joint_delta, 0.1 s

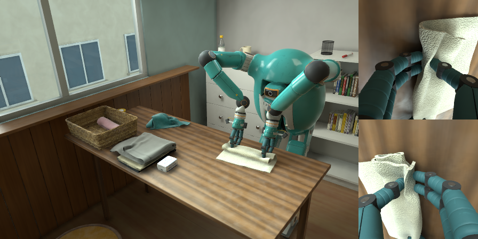R joints 122 40 -126 127 50 -53 -53, 403 -92 779, 34 2 -94, -94 -5 -34, 10, tips 0 -27 145, 12 0 145, -12 -1 145. L joints 123 38 -126 127 -126 53 132, 397 90 779, 32 2 -95, 95 5 32, 11, tips 0 27 145, 12 -1 146, -12 0 145. Torso joints 435. Base. Camera 1610 655 1557, -66 -63 -40, -67 74 -6

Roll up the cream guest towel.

R500500499498503503496490t500509498i500495498m500493498 L499500498497504496495489t500490497i500507497m500505498 B500500500
